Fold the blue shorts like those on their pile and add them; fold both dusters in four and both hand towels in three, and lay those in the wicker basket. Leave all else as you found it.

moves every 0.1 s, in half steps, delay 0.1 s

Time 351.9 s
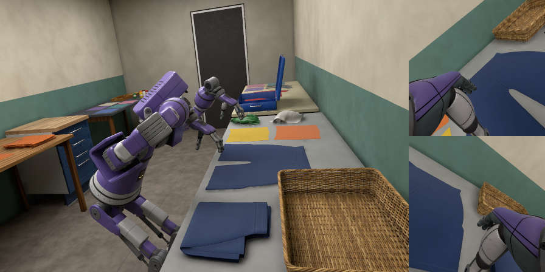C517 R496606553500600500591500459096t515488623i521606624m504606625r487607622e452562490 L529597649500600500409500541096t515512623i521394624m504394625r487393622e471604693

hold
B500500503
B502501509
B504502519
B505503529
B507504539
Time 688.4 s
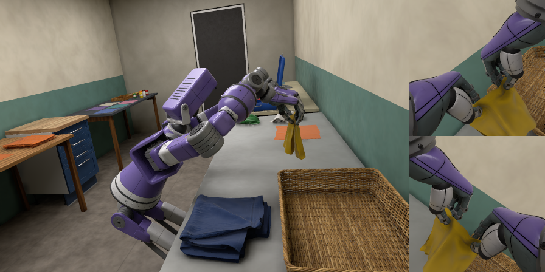C517 R579577518526596506596474495001t517543622i521559625m504560625r487555621e495570468 L585577538520596482417526549000t515457622i521441625m504442624r487445621e538572623

B502463500
B502465500
B502467500
B502468500
B502470500
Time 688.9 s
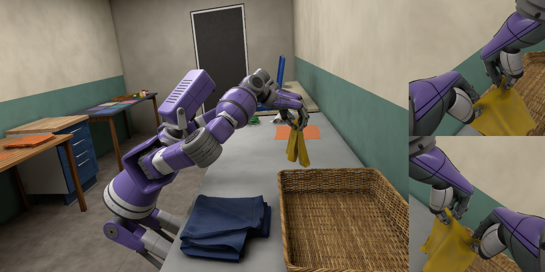C517 R577577499526596506597474495001t517543622i521559625m504560625r487555621e493570449 L583577519520596482417526549000t515457622i521441625m504442624r487445621e535572604

B502471501
B502473501
B502475500
B501478500
B501480500
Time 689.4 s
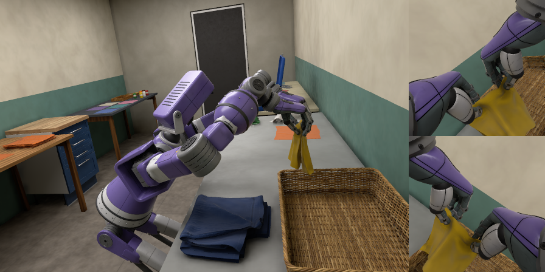C517 R575577484526596506597474495001t517543622i521559625m504560625r487555621e491570434 L581577504520596482417526549000t515457622i521441625m504442624r487445621e533572590

B501482500
B501484500
B501486500
B501489500
B500492500
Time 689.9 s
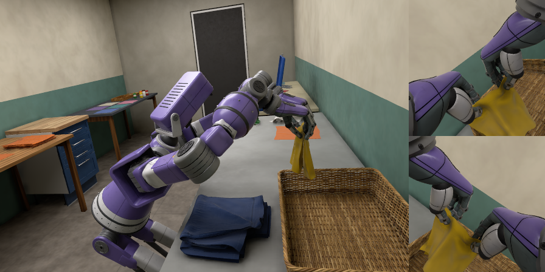C517 R574577476526596506597474495001t517543622i521559625m504560625r487555621e490570425 L579577495520596482417526549000t515457622i521441625m504442624r487445621e532572580

B500494500
hold
hold
hold
hold
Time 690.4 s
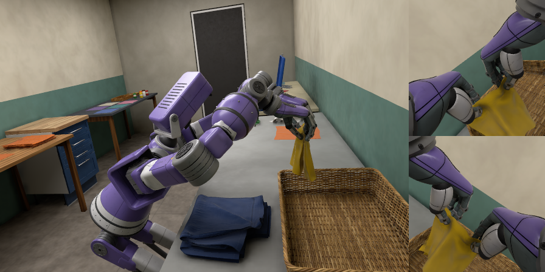C517 R573577473526596506597474495001t517543622i521559625m504560625r487555621e489570422 L579577493520596482417526549000t515457622i521441625m504442624r487445621e531572578

hold
hold
hold
hold
hold
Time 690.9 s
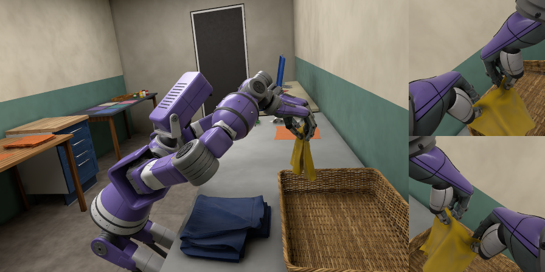C517 R573577473526596506597474495001t517543622i521559625m504560625r487555621e489570422 L579577493520596482417526549000t515457622i521441625m504442624r487445621e531572578

hold
hold
hold
R504500500 L504500500
R510502498 L510502498
R520504494499498497500 L520504496499498497500
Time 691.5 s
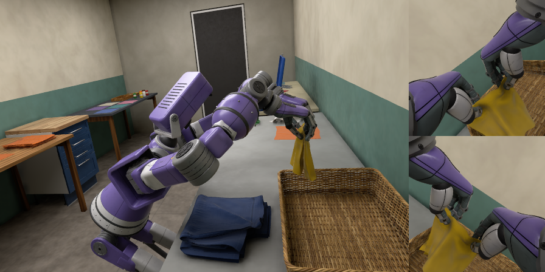C517 R573577473526596506596474495001t517543622i521559625m504560625r487555621e489570423 L579577493520596482417526549000t515457622i521441625m504442624r487445621e531572578

R530506492498498495500 L527506493498498495500
R542508491499498493500 L537508491499498493500
R549510489499496493500 L544510490499496493500
R552514487497496492500 L550514488497496492500
R550516488497496492500 L549516489497496492500
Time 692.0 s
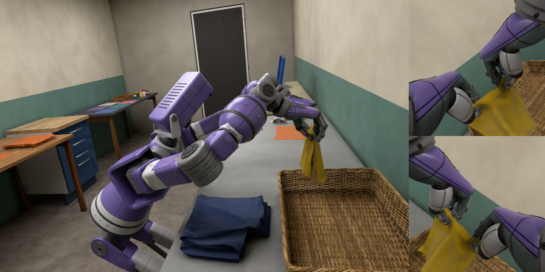C517 R582578471530595505595470497001t517543622i521559625m504560625r487555621e492572424 L587578491524595482417530547000t515457622i521441625m504442624r487445621e532573575

R549518489497496492500 L546518490497496492500
R550520488498498490500 L547518489498496490500
R549522489498498490500 L547520489498498490500
R547522489498496490500 L544522490497498492500e503508484
R547524489497496492500 L544524491497496492500
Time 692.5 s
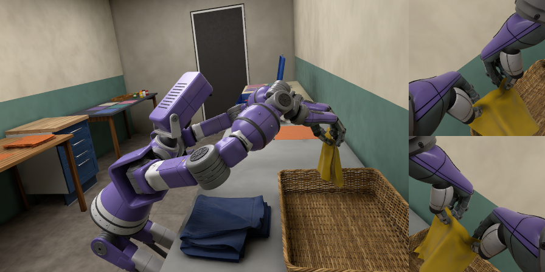C517 R596583468537593504593463501001t517543622i521559625m504560625r487555621e497576427 L600583488531593481418537544000t515457622i521441625m504442624r487445621e534577570

R546524490497496492500 L544522491497496492500
R544524490499498493500 L542524491499498493500
R542526491499498493500 L542528491499498493500
R542530491499500493500 L542530491499498493500
R542534491499500493500 L542532491499500493500
